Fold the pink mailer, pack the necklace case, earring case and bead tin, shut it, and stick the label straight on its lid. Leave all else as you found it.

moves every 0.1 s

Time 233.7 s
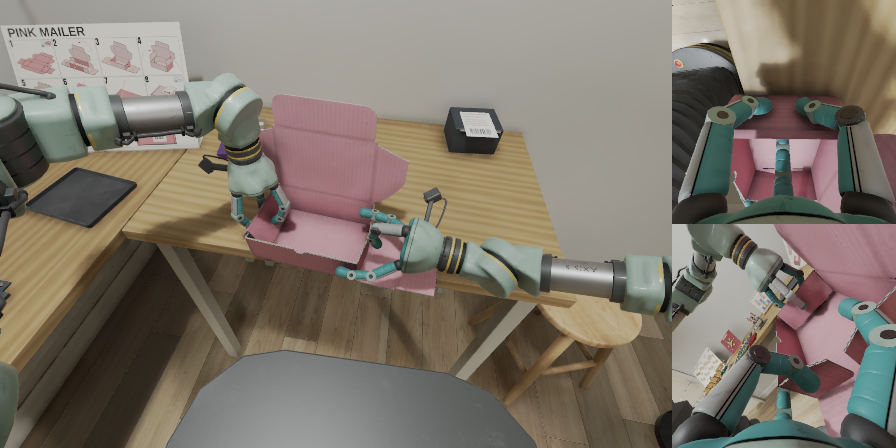C548 R510607349406503535508599514100t500527597i563534645m435537646e618576293 L465620370506600498474503596032t500524646i520487647m481487647e408548328 E508548

Ri497513500 L500505508498502492500
Rt500500501i493511502 L500504507499501493500i496500499m502505499
Ri492509502 L500504506499501494500
Rt500501501i494509501 Lm502506499
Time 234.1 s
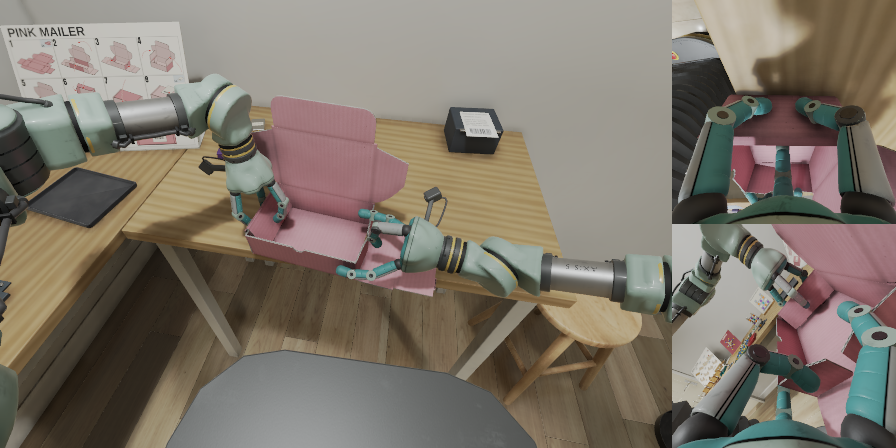C548 R510607349406503535508599515098t500527598i560536648m435537646e618576293 L466621372515599495476508597032t500524646i520487647m480486647e406551327 E508548

Rt500501502i498509500 Li496500499
Ri502509498
Ri505509496 Lm503506498
Rt500499498i504508495 Li496500499m504506498
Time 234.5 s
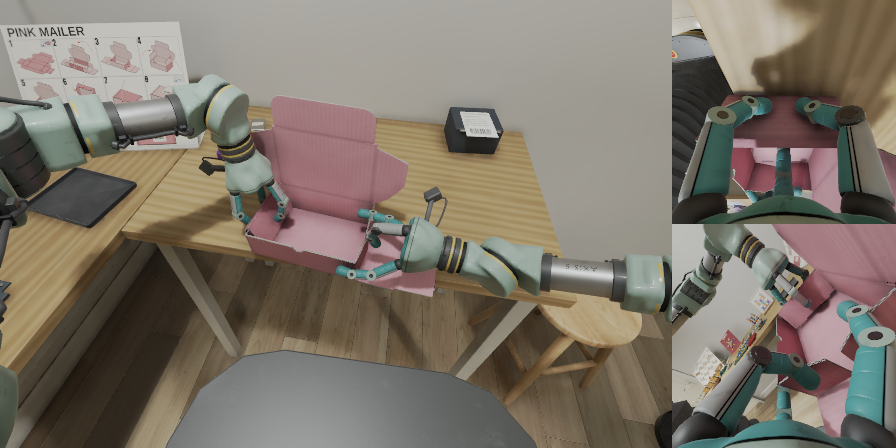C548 R510607349406503535508599515100t500528600i561536648m435537646e618576293 L466622372516599495477509597032t500524646i520488647m479487647e406551327 E508548

Rt500499497i504507495 Lm504506498
Ri504507495 Li497500499m504506498
Ri505509495
Ri506511497 Li497500499
